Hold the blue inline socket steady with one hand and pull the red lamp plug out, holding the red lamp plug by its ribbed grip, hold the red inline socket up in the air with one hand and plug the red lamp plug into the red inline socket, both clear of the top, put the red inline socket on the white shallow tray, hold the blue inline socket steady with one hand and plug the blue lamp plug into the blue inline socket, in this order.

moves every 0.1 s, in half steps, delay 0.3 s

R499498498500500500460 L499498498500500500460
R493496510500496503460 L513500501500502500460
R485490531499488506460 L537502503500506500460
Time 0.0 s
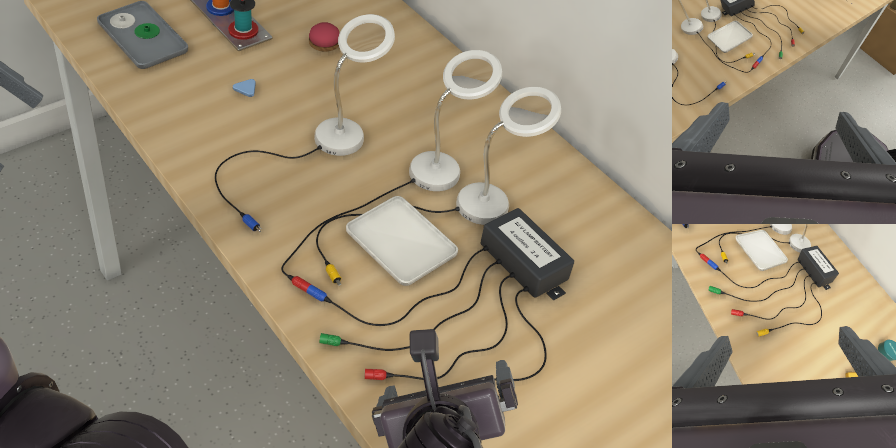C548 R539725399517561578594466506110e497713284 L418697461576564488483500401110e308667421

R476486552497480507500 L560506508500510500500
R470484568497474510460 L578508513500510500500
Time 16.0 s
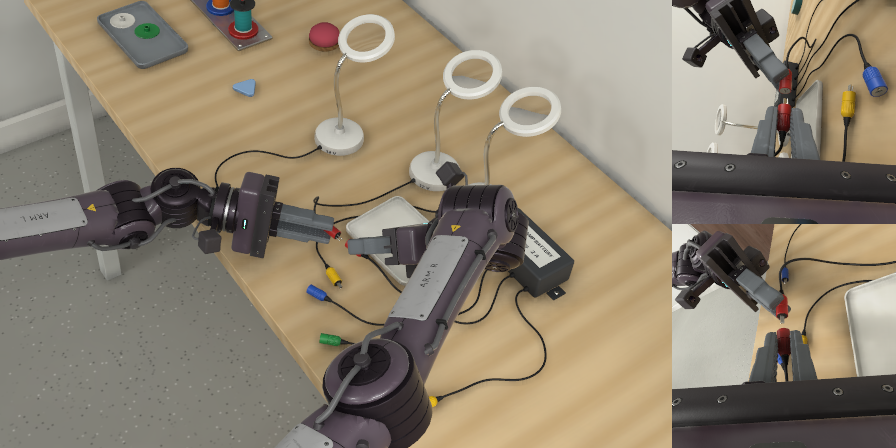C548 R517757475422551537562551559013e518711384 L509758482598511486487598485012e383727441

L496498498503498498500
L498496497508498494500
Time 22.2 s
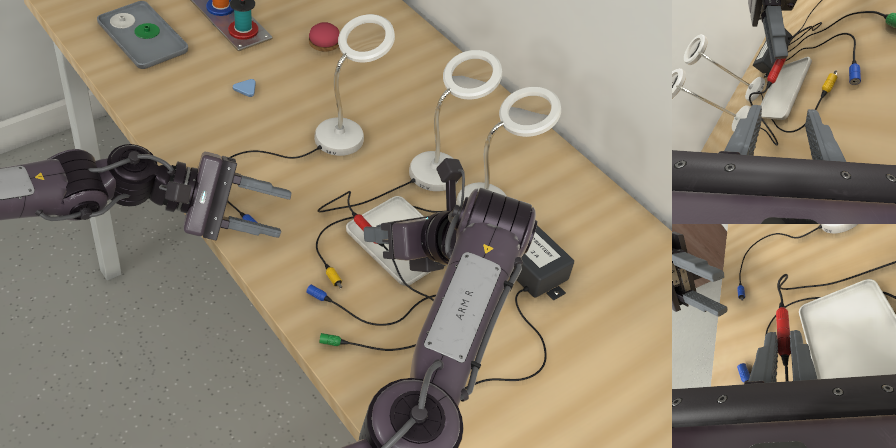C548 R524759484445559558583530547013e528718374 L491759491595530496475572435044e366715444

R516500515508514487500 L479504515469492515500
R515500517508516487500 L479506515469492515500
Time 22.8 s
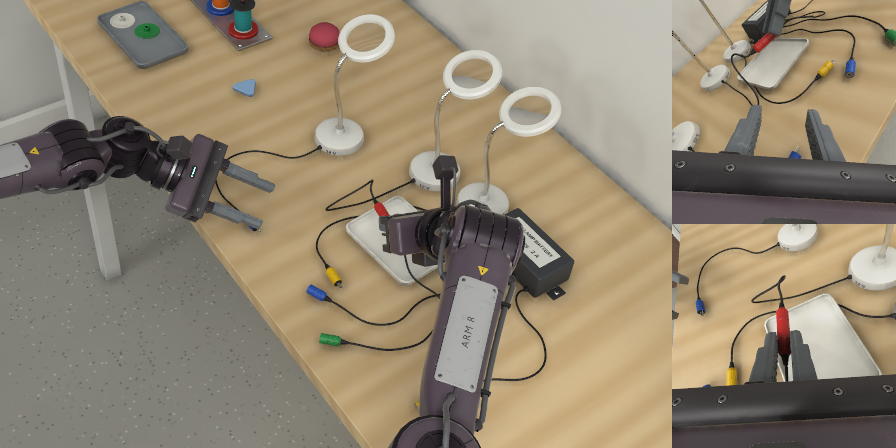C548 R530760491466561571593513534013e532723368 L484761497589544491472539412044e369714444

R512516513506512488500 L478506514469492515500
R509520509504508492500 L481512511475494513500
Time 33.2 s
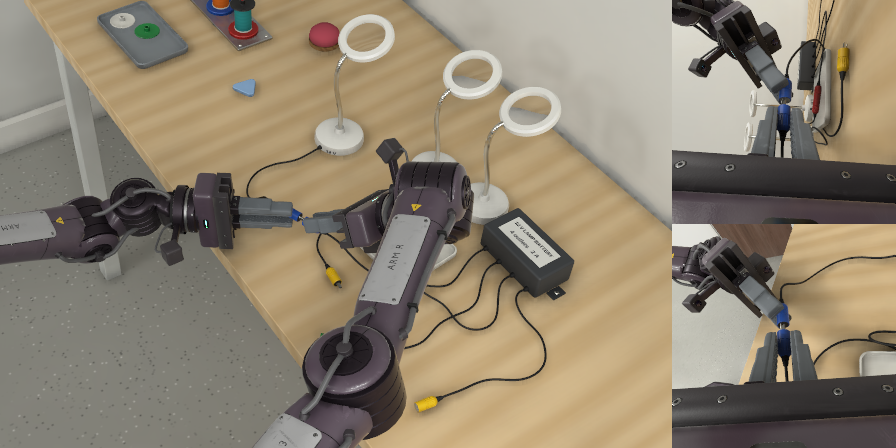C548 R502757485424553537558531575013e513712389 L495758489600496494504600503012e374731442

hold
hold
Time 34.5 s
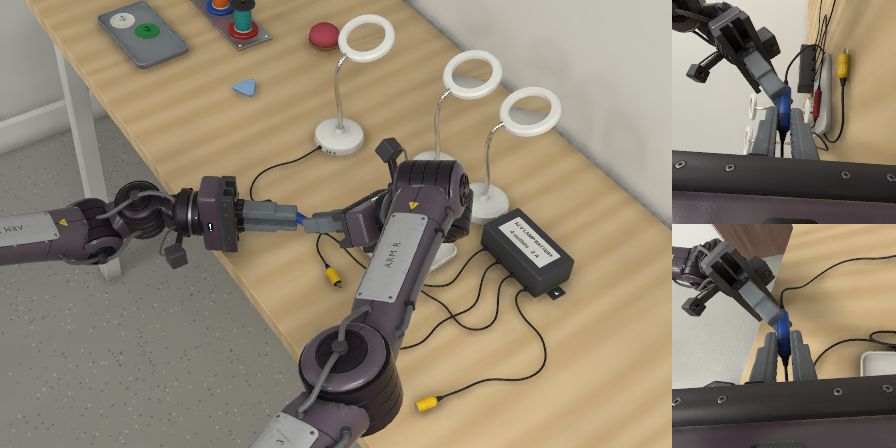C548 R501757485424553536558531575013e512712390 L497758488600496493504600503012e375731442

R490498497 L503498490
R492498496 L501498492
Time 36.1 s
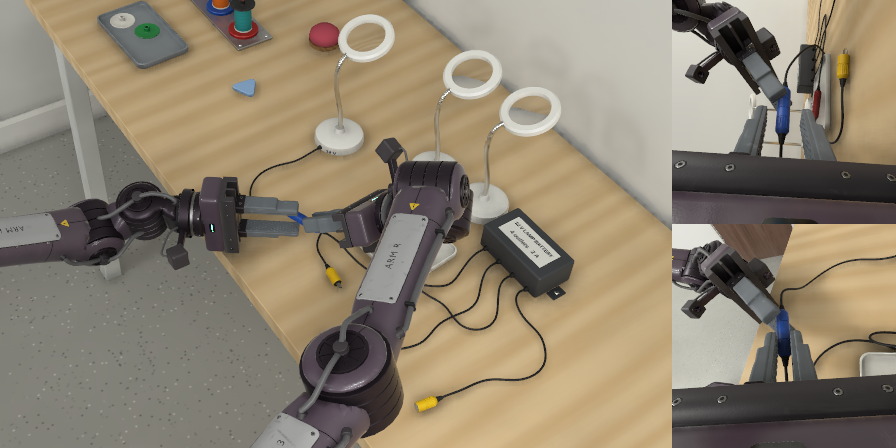C548 R501757486424553537558532575013e512712390 L497758488600496493504600503040e375731442

R494500495502500499500 L436466517
R486510495508500497500 L439458525
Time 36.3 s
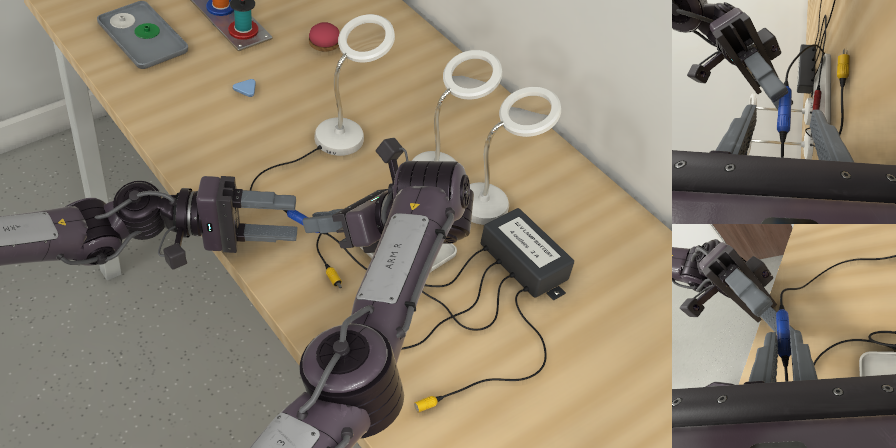C548 R502757486424553537558532575013e512712390 L494757488600496493504600503059e371729443

R481524494514500492500 L445456530
R475534493519500486500e551548458 L460462526
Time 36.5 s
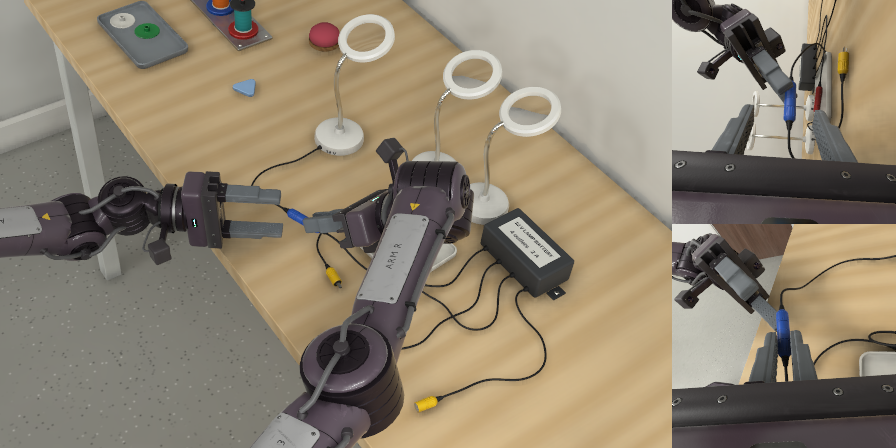C548 R501757486424553537558531575013e512712389 L487754489600496494504600503059e365726444

R473536493524500482500 L471472518
R474534494527500483500 L486482508
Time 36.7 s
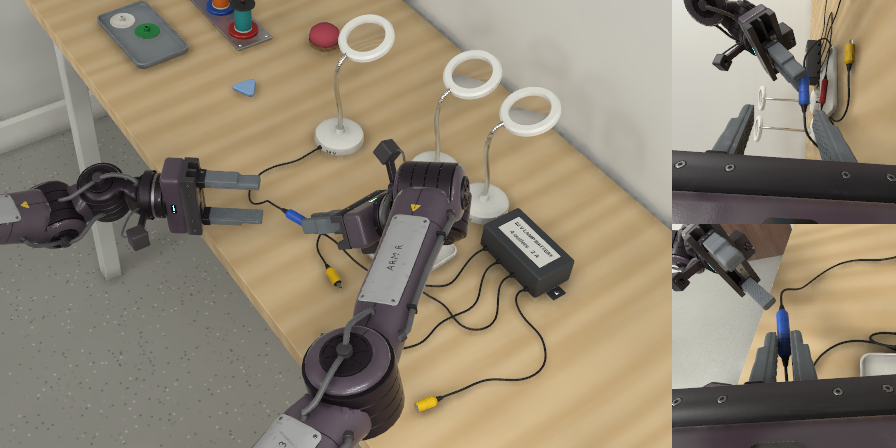C548 R500759486425553539559527576013e515715387 L481750493600496493504600503059e360723444

R475536496525500484500
R483534497516500491500
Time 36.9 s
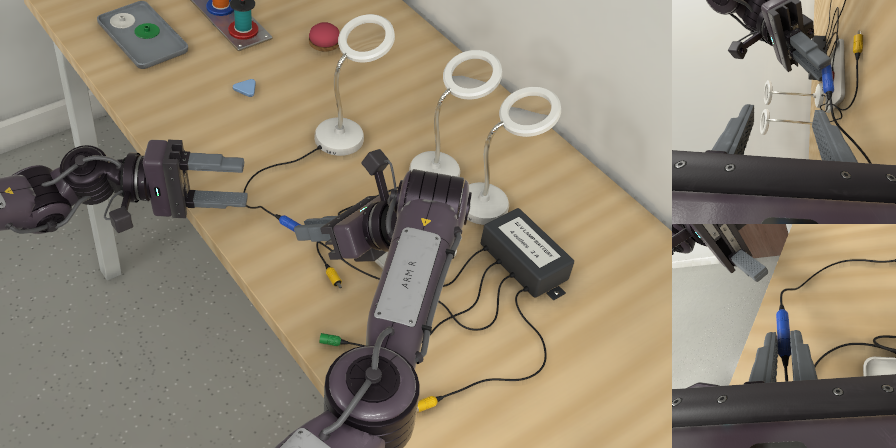C548 R497763485428555543560518578013e523722380 L477746496600496493504600503059e359722444

R493528497506500495500
R496520498502500499500
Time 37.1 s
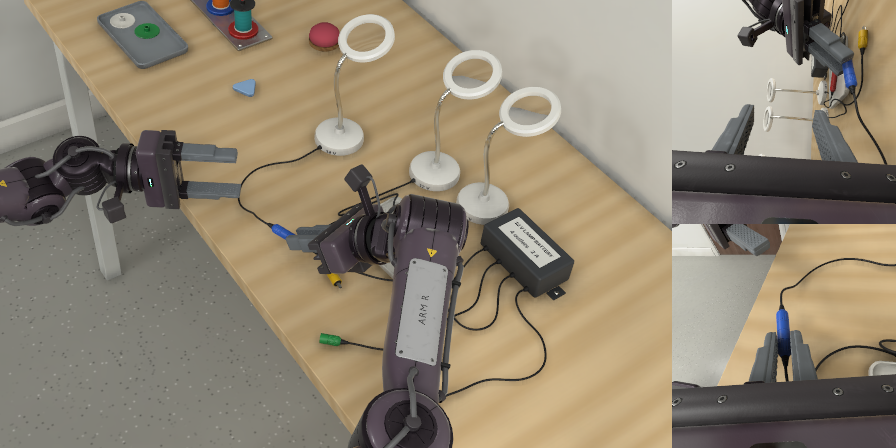C548 R495768485432555549561506579013e527728375 L476745497600496493504600503059e358722444

R496516498500500500514
hold
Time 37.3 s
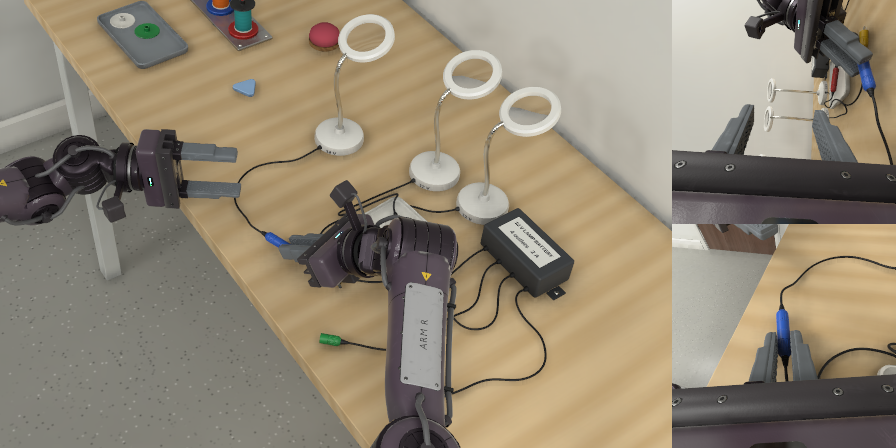C548 R494771485433554551561500579013e528730373 L476745497600496493504600503059e358722444

R498500497
L498498497
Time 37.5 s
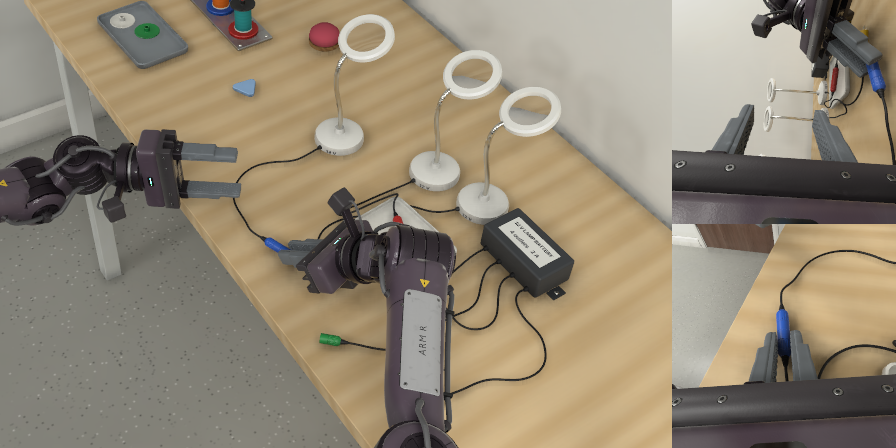C548 R493774485434554551561500579013e527731373 L476745497600496493504600503059e358722444

hold
hold
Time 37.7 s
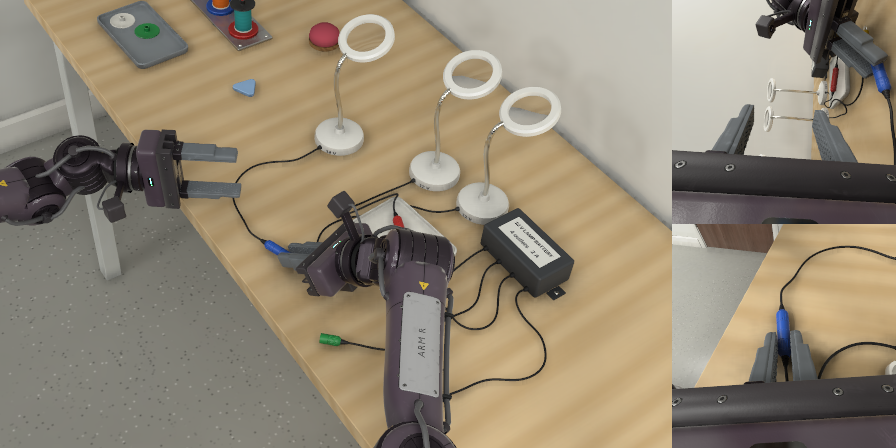C548 R493774485433554551561500579013e527731373 L476745497600496493504600503059e358722444

R499496496
R503480493
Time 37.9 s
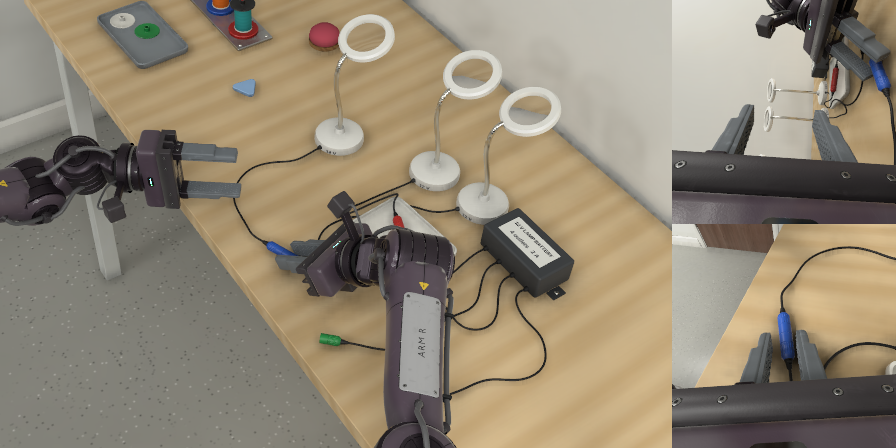C548 R493774485433554551561500579027e527731373 L476745497600496493504600503059e358722444

R509460489500500500533
R517442475
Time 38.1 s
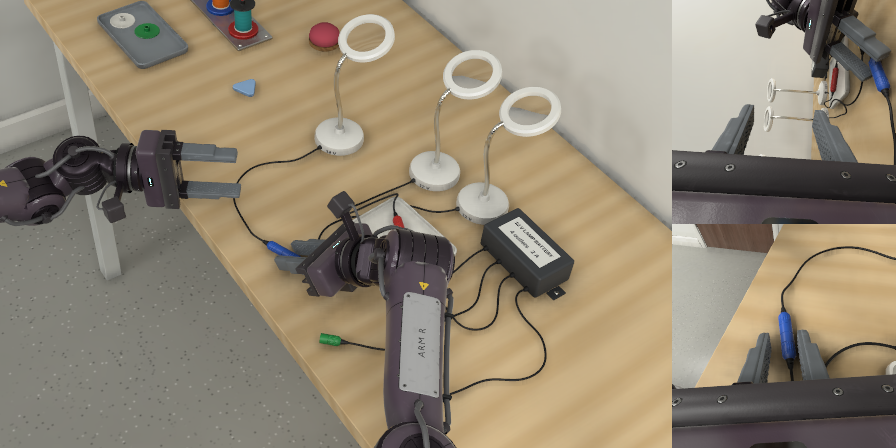C548 R493774485433554551561500579027e528731373 L476745497600496493504600503059e358722444

R522432462
R527432448
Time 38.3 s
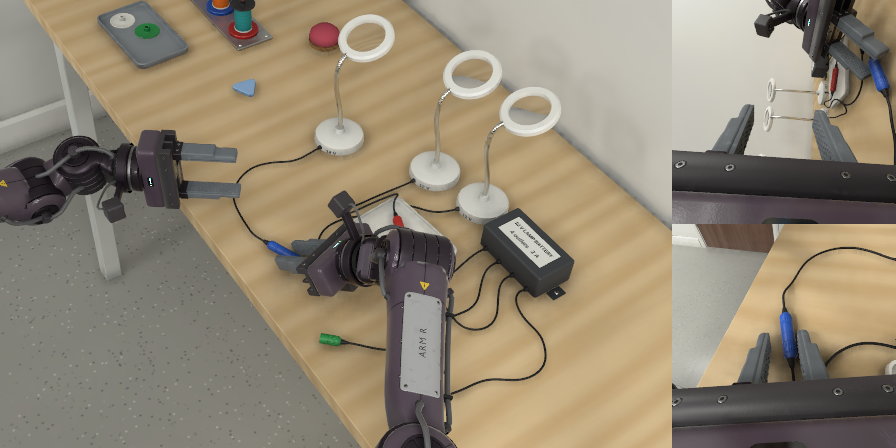C548 R494772484433554551561500579027e529730372 L476745497600496493504600503059e358722444

R527436441
R520450449
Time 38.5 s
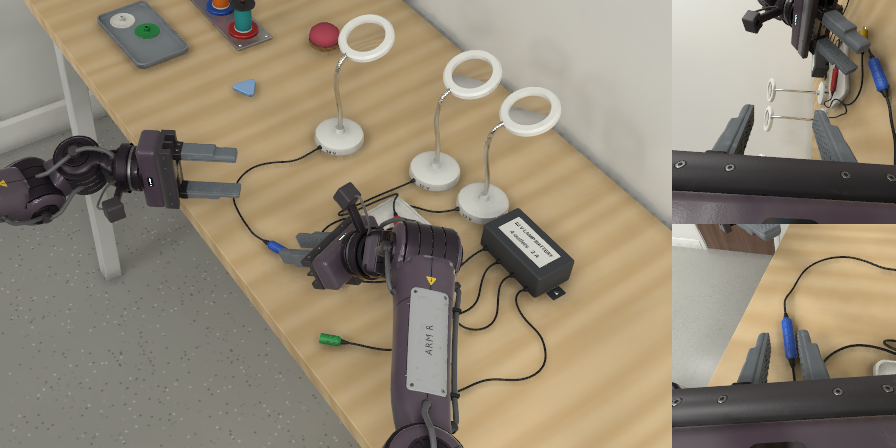C548 R496765481434554551561500579041e531727368 L476745497600496493504600503059e358722444

R512464462
R505482479500500500500
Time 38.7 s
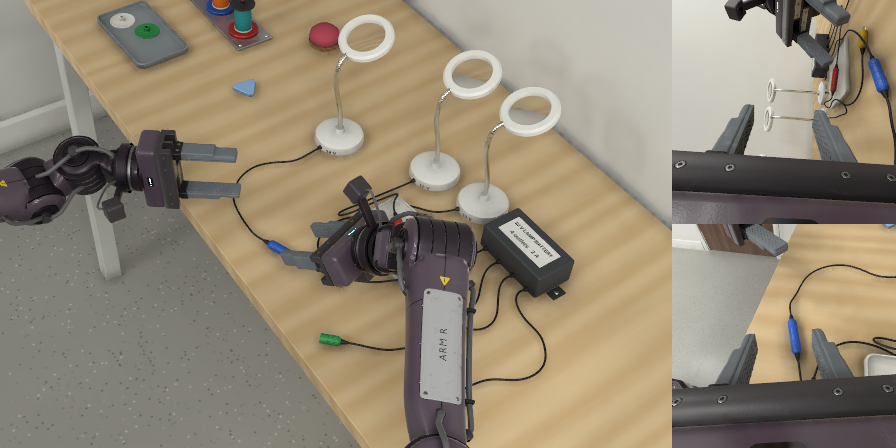C548 R500758476434554551561500579060e535725363 L476745497600496493504600503059e358722444

hold
hold
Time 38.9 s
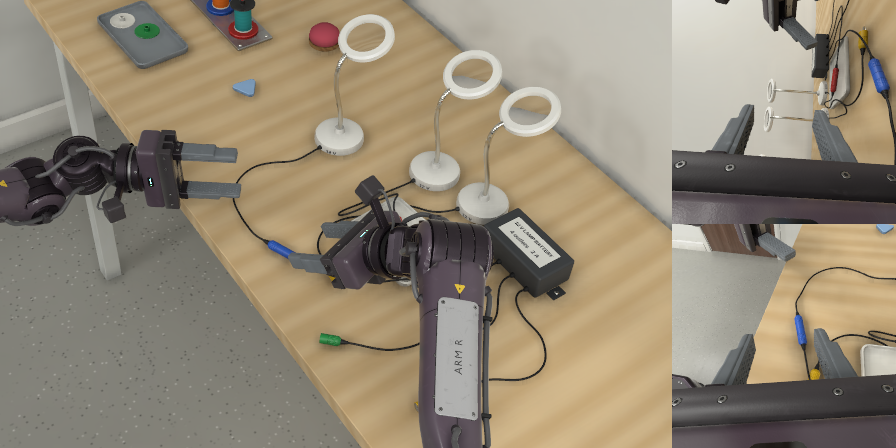C548 R502752470434554552561500579060e537724359 L476745496600496493504600503059e358722444

hold
hold
